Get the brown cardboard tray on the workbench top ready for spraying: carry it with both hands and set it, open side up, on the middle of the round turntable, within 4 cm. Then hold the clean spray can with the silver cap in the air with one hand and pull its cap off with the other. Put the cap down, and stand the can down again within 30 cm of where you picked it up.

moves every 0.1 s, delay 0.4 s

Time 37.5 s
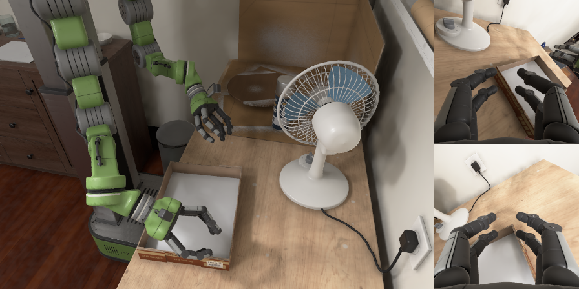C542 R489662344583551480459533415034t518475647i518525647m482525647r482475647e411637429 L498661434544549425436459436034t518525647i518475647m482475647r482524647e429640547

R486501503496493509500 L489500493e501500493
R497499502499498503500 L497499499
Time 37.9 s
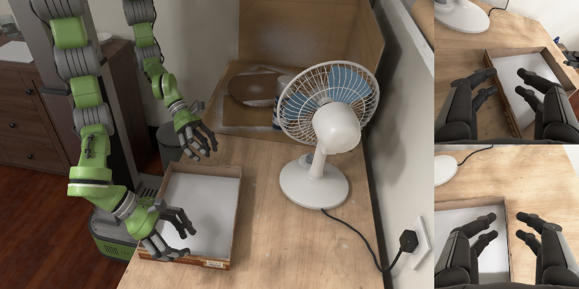C542 R474666346568572487479503402034t518475647i518525647m482525647r482475647e410636427 L487667425551556434444463426034t518525647i518475647m482475647r482524647e431640540

hold
hold
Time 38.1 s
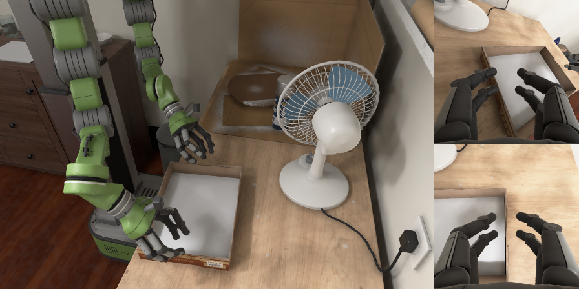C542 R472667347565575488483500402034t518475647i518525647m482525647r482475647e410637427 L485668423551556435445463425034t518525647i518475647m482475647r482524647e431640538

R499498501 L498499502
R499497502
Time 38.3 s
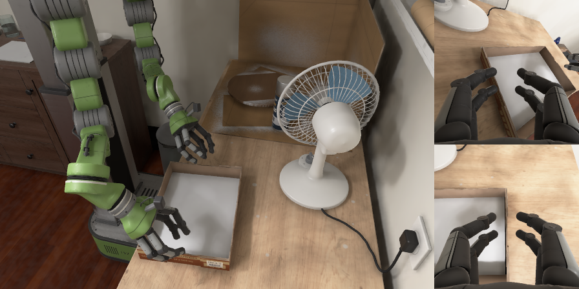C542 R472667347565575488483500402034t518475647i518525647m482525647r482475647e410637427 L486667423551556435445463425034t518525647i518475647m482475647r482524647e431640538

R499498502
hold
hold
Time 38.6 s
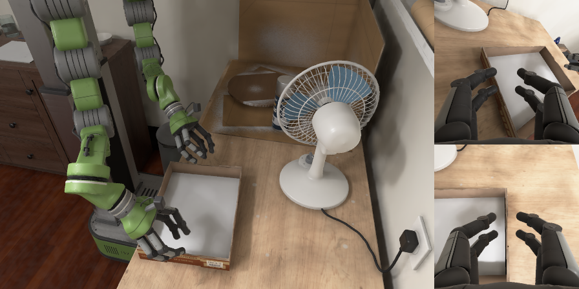C542 R472667347565575488483500402034t518475647i518525647m482525647r482475647e410637426 L486667423551556435445463425034t518525647i518475647m482475647r482524647e431640538

R502507501t500501500i500498500m500498500r500502500 L502507501t500499500i500501500m500501500r500498500
R505515502t500505500i500495500m500495500r500505500 L505515501t500495500i500505500m500505500r500494500
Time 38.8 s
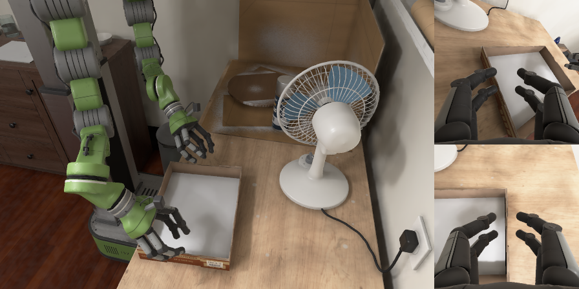C542 R472666347565575488483500402034t518475647i518525647m482525647r482475647e410637426 L485667424551556435445463425034t518525647i518475647m482475647r482524647e431640538

R507522502i500495500m500495500r500505500 L507522502
R507524501t500505500i500495500m500495500r500505500 L507525501t500495500i500505500m500505500r500494500
R505522501t500505500i500495500m500495500r500505500 L505523501t500495500i500505500m500505500r500494500
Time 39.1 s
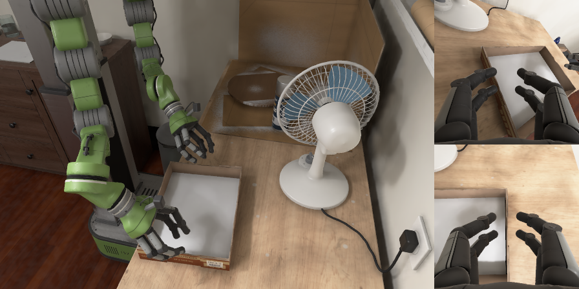C542 R472666347565575488483500402034t518475647i518525647m482525647r482475647e410637427 L485667424551556435445463425034t518525647i518475647m482475647r482524647e431640538

R502517501t500505500i500495500m500495500r500505500 L503517501t500495500i500505500m500505500r500494500
R500511501t500505500i500494500m500494500r500506500 L500511502t500495500i500505500m500505500r500494500
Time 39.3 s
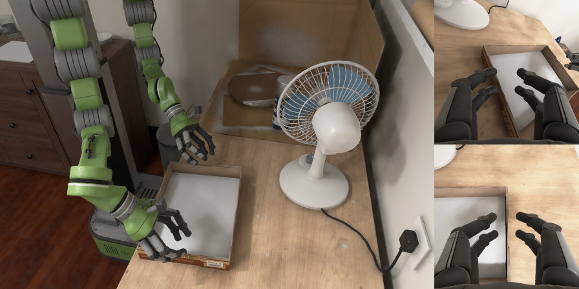C542 R473670347565575489483500402031t518477647i518523647m482523647r482477647e410637427 L486671424551556435445463425032t518524647i518476647m482476647r482523647e431640538

R499505501t500505500i500494500m500494500r500506500 L499505501t500495500i500505500m500505500r500494500
Rt500505500i500494500m500494500r500506500 L499502501t500495500i500505500m500505500r500494500
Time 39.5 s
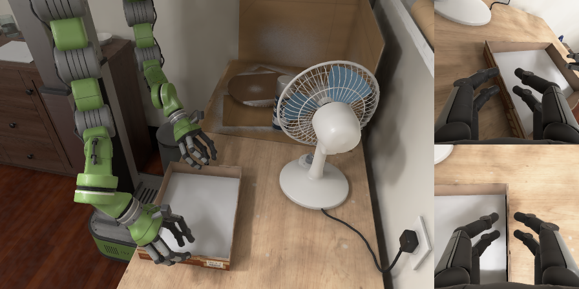C542 R475675347565575489483500401024t518480647i518520647m482520647r482480647e411637427 L488676424551556435445463425025t518520647i518480647m482480647r482519647e432640538

Rt500505500i500494500m500494500r500506500 Lt500495500i500505500m500505500r500494499
R500499501t500505500i500494500m500494500r500506500 Lt500495500i500505500m500505500r500493499
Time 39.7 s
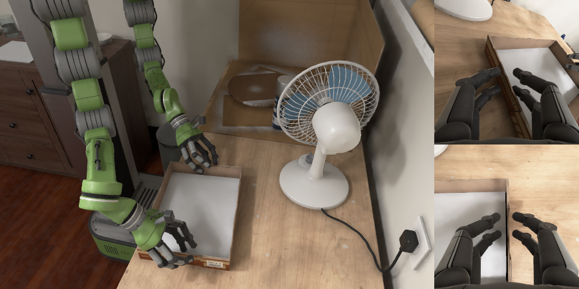C542 R476680347565575489483500402018t518483647i518517647m482517647r482483647e411637427 L489680424551556435445463425019t518517647i518482647m482482647r482515647e432640538

Rt500505500i500494500m500494500r500506500 Lt500495500i500505500m500505500r500499499
Rt500501500i500497499m500497499r500502499 Lt500499499i500502499m500502499r500497498
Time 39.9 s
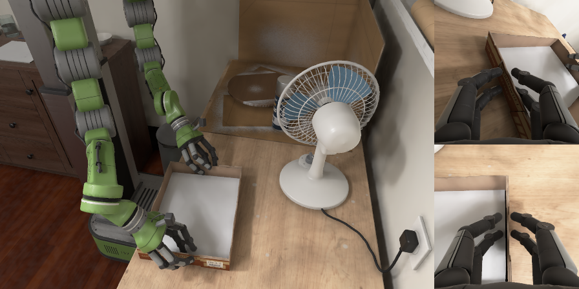C542 R476681347565575489483500401011t518486647i518514647m482514647r482486647e411638428 L489682424551556435445463425013t518514647i518485647m482485647r482512647e432640538

Rt500505498i500492496m500492496r500509496 Lt500495497i500509496m500509496r500489495
Rt500510494i500484491m500485491r500516491 Lt500489494i500516492m500516492r500482491
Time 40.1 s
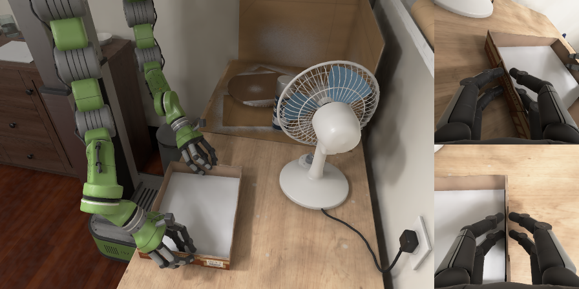C542 R476681347565575488483500402005t518490647i518510647m482510647r482490647e411638428 L489682424551556435445463425007t518511647i518488647m482488647r482509647e432640538

Rt500514493i500480489m500480489r500521489 Lt500486493i500519490m500519490r500478489
Rt500513493i500481490m500481490 Lt500487494
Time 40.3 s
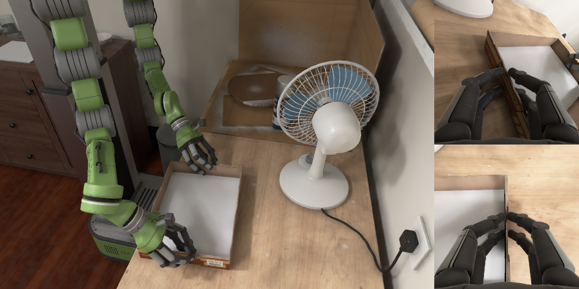C542 R476681347565575488483500402000t518492647i518508648m482508648r482492648e411638428 L489682424551556435445463425004t518509647i518490647m482490647r482509647e432640538

hold
Rm500482491 Lr500480490
hold
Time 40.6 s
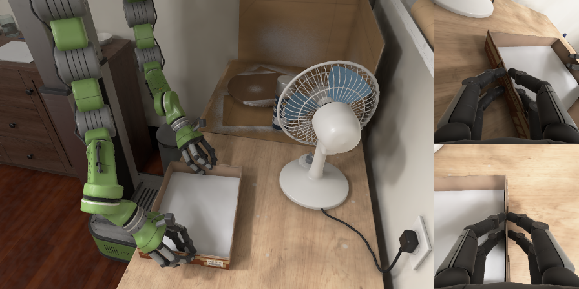C542 R476681347565575488483500402000t518492647i518507646m482507646r482492647e411638428 L489682424551556435445463425002t518509646i518491646m482490646r482508647e432640538

hold
L499498501
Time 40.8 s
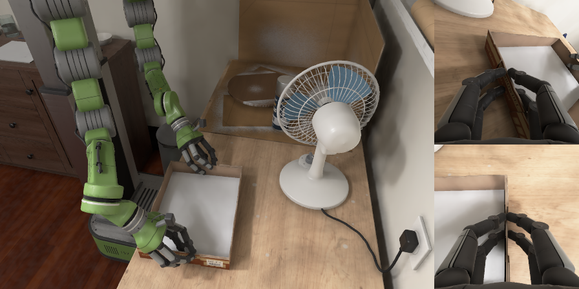C542 R476681347565575488483500402000t518493646i518506646m482506646r482493646e411638428 L489682424551556435445463425001t518508646i518491646m482491646r482508646e432640537

hold
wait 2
R500495503 L500495502
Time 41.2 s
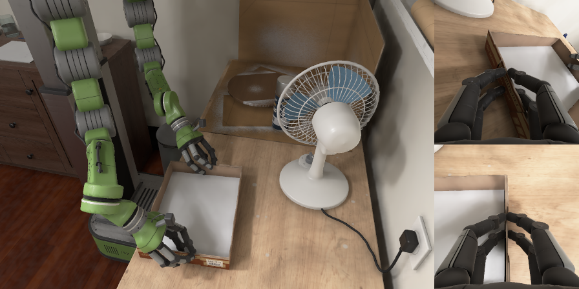C542 R476681347565575488483500402000t518493646i518506646m482506646r482493646e411638428 L489682424552556435445463425001t518508646i518491646m482491646r482508646e432640537

R501490506 L501490505
R505486514 L505486514499501500500
R509484524 L510484524
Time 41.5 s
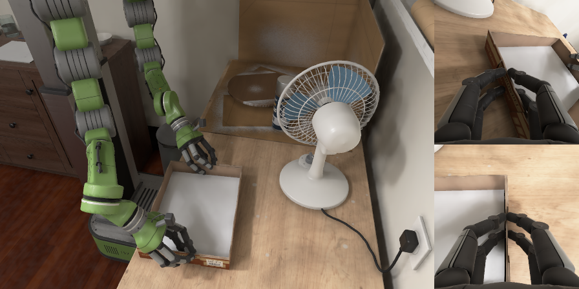C542 R476681347565575488483500402000t518493646i518506646m482506646r482493646e411638428 L489682424552556435445463425001t518508646i518491646m482491646r482508646e432640537

R514485537500501500500 L515484536499502500500
R518486546 L519486545
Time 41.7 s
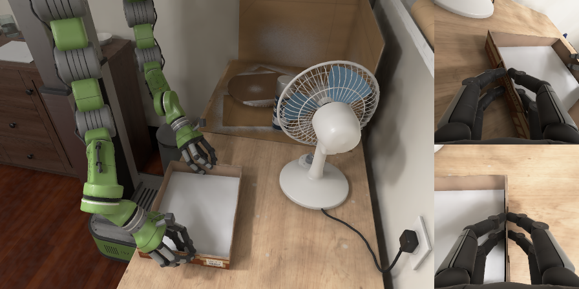C542 R476681347565575488483500402000t518493646i518506646m482506646r482493646e411638428 L489681424552556435445463425001t518508646i518491646m482491646r482508646e432640537

R518489550 L521489550
R518491551500501499500 L521491550499501500500
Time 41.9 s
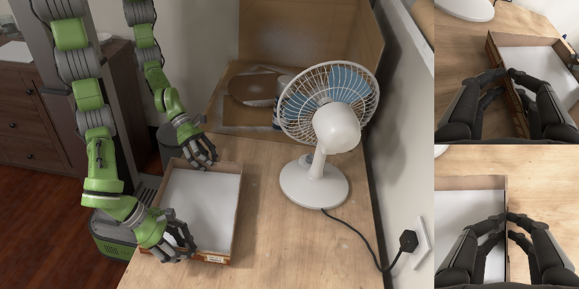C542 R477678349565575488482500402000t518493646i518506646m482506646r482493646e411638430 L490679426551556435445463425001t518508646i518491646m482491646r482508646e431640539

R518494551 L519494550
R517494551 L518494550499501500500
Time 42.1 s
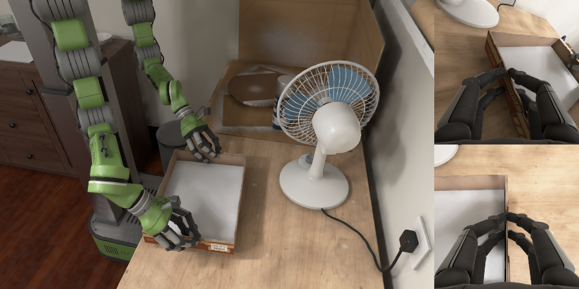C542 R480675356565575488482500402000t518493646i518507646m482506646r482493646e410639435 L494675433551556435445463425002t518508646i518491646m482491646r482508646e430641545

R516495551 L518494550
R516495552 L517495551500501500500
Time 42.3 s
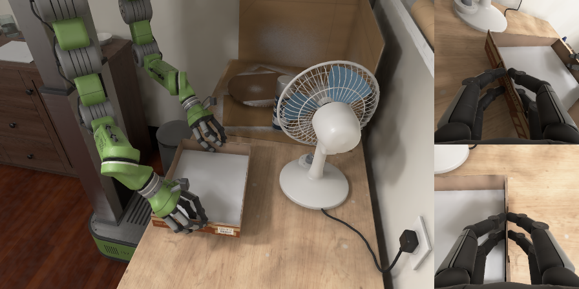C542 R484672367564576487481500402000t518493646i518507646m482506646r482493646e408640442 L499673443550556434444463426001t518508646i518491646m482491646r482508646e427640551

R515495552500500500500 L516495552
R514495553 L514495552
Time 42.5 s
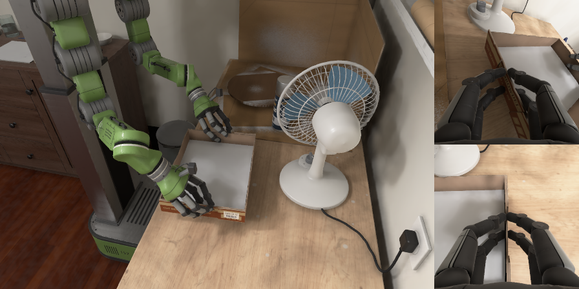C542 R489671378564575486480499402000t518493646i518506646m482506646r482493646e405641448 L504672454550556434444463426001t518508646i518491646m482491646r482508646e423640555

R513495553 L512495552
R512495553 L511495552
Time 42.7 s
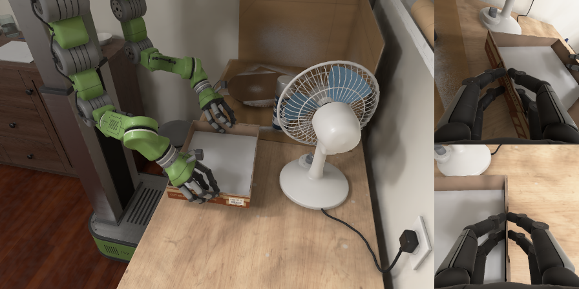C542 R493670389564575486480500402000t518493646i518507646m482506646r482493646e402641453 L508671465549556434444462426001t518508646i518491646m482491646r482508646e418639557

R510494553501499499500 L509494552499500500500
R509493553501498499500 L506494553
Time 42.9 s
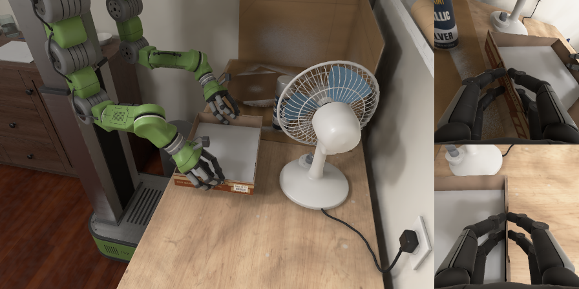C542 R496669400564576486479499402000t518493646i518507646m482506646r482493646e398641456 L512670476549556434443463426001t518508646i518491646m482491646r482508646e414638556

R507492553 L503493553500500500500
R506491553500498500500 L502492553500499500500
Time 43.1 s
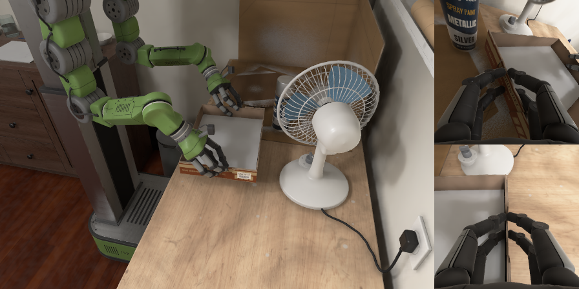C542 R500668411564576486479499402000t518493646i518507646m482507646r482493646e395640457 L515668487549556434443463426001t518508646i518491646m482491646r482508646e411638554

R504491553500497500500e505502491 L500492553500498501500
R503491553501497500500e509503493 L497492553499498501500
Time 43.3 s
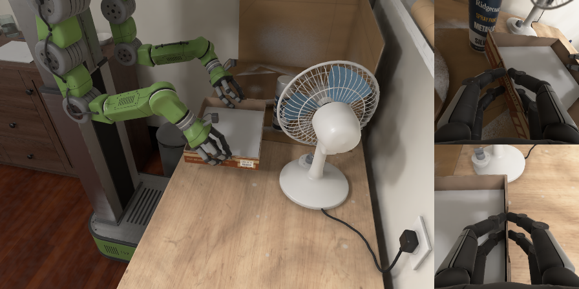C542 R502667422564575486479499402000t518493646i518507646m482507646r482493646e392640456 L517667498550556434444463426002t518508646i518491646m482490646r482508646e410638550

R503490553501496500500e513502495 L495491554499498501500
R504490553501496500500e517501498 L494491553500498501500
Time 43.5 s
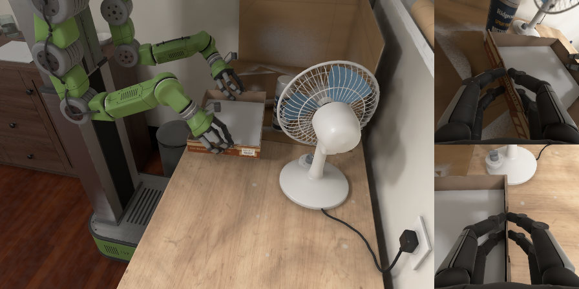C542 R504665433565575486480499402000t518493646i518507646m482507646r482493646e391639455 L519666510550556434444463426002t518508646i518491646m482491646r482508646e410638547

R504491552501496500500e521501502 L494491553500497501500
R506491552501495500500e525500507 L495492553499496501500
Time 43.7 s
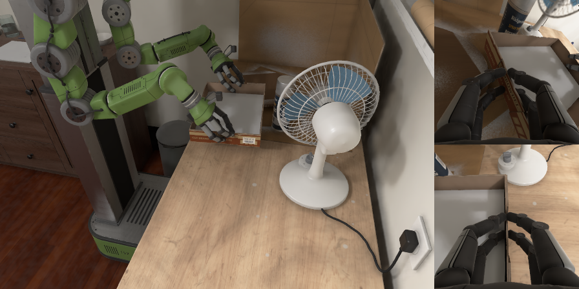C542 R506663445565575487482499402000t518493646i518507646m482507646r482493646e392640452 L519664521552556435445463425001t518508646i518491646m482490646r482508646e412638544

R510492552500494500500e529499512 L497494552499496501500e524503514
R515494551500494500500e531498517 L501495551500496501500e524503520
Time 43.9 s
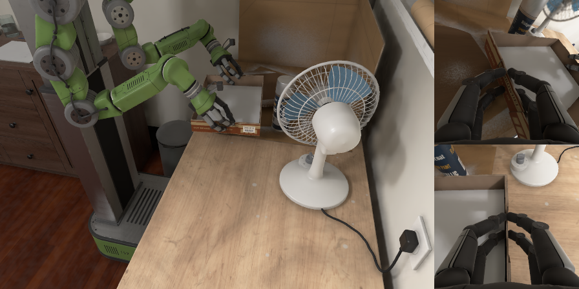C542 R507661456565575489484499401000t518493646i518507646m482507646r482493646e394640451 L519661533553555436446463424002t518508646i518491646m482490646r482508646e416638542

R522497548501494500500e534497520 L507498548500495501500e523501523
R530499543501493500500 L513501543499494501500e522499525
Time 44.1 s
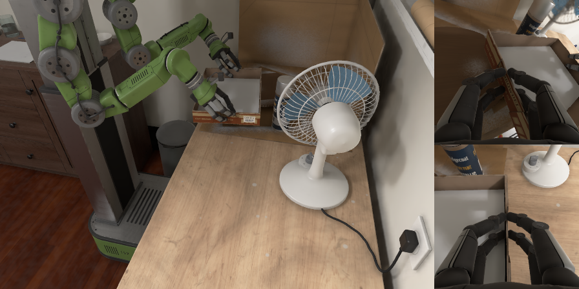C542 R508659467565575491486500401000t518493646i518507646m482507646r482493646e399640451 L518659544555556437448463423002t518508646i518491646m482490646r482508646e420638542

R536503538501493500500 L519505537499494501500
R540506533501493500500 L525508532499495501500
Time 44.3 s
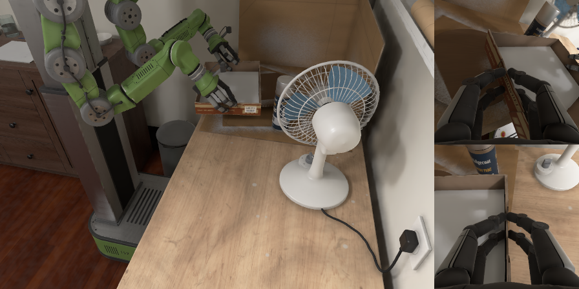C542 R510657478566575493490499401000t518493646i518507646m482507646r482493646e405640453 L517658556557555439451463421002t518508646i518491646m482490646r482508646e425638545

R543510528501494500500 L528511527500495501500
R544513523500494500500 L530514522500495501500
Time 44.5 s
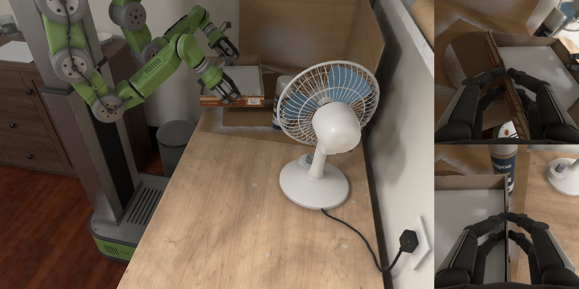C542 R515657489566575495494499400000t518493646i518507646m482507646r482493646e412640458 L519657567559556442454464419002t518508646i518491646m482490646r482508646e430639549

R542516519500495500500 L530517517499495501500
R539518515501495499500 L529519514499496500500
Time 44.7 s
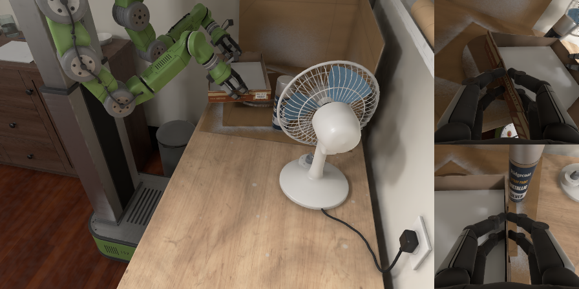C542 R523657497566575499499499400000t518493646i518507646m482507646r482493646e420638462 L523658575562555444458463417002t518508646i518491646m482490646r482508646e434639554

R529518510501496499500 L522518509500497500500
R519516505 L515517505
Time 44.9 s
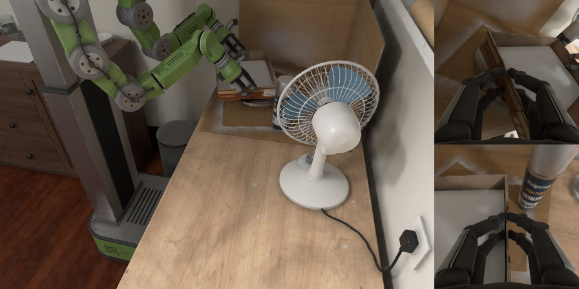C542 R533660504566575502503500400000t518493646i518507646m482507646r482493646e428636467 L530660581564556447462463415002t518508646i518491646m482490646r482508646e438638559

R511512502 L508514501
R505509500500499499500 L504510499
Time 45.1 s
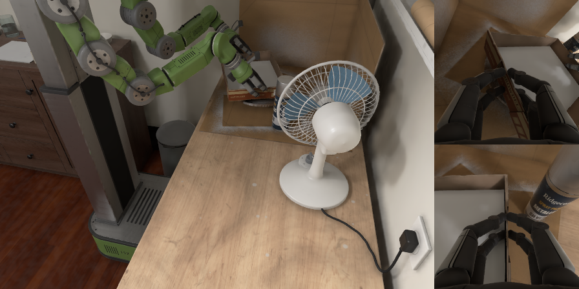C542 R543663508565576504507499400000t518493646i518507646m482507646r482493646e435633470 L537664586566556449465463414002t518508646i518491646m482490646r482508646e442637562

R502508499 L501508499
R501505499 L500506499499500500500
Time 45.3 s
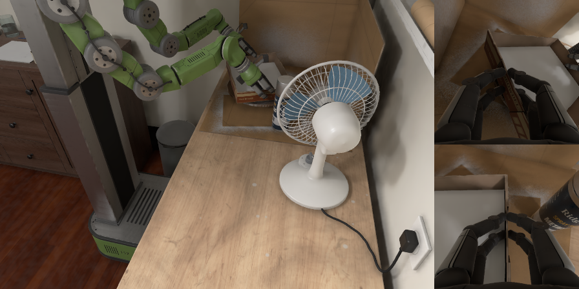C542 R550667511565576506510500400000t518493646i518507646m482507646r482493646e441630472 L542668588567556451467463413002t518508646i518491646m482490646r482508646e445637564

hold
hold
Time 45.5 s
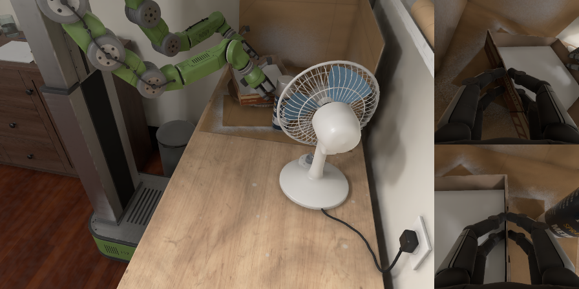C542 R553670512565575506510500400000t518493646i518507646m482507646r482493646e443629473 L545671589567556451468463413002t518508646i518491646m482490646r482508647e446637565

R498500499
hold
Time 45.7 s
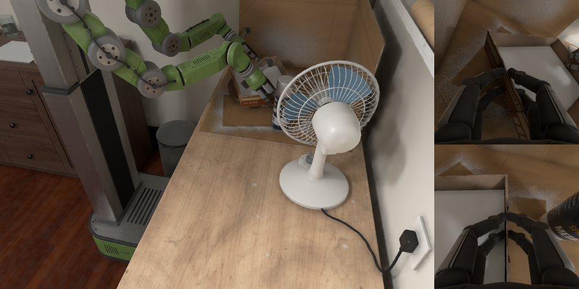C542 R554672512566575507511499401000t518493646i518507646m482507646r482493646e443629473 L545673589567556452468463413002t518508646i518491646m482490646r482508647e447637566

hold
hold
